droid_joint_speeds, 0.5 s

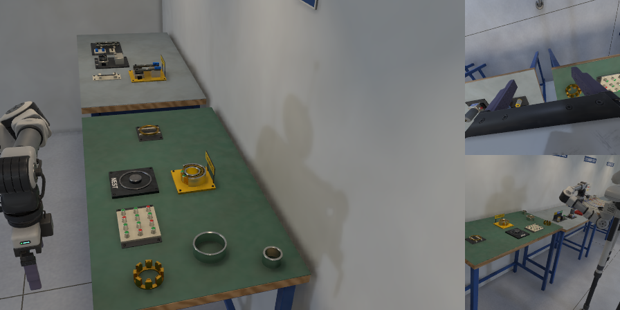R joints -24 110 71 111 64 100 87, 572 -248 244, 0 0 -100, 0 100 0, 110. Torso joints 655. Base. Camera 713 -1004 955, 29 80 -53, 95 -31 6

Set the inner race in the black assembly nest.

[-0.01, 0.00, -0.01, 0.01, 0.00, 0.00, 0.00, 0.00, 0.000, 0.208, -0.096, -0.005]
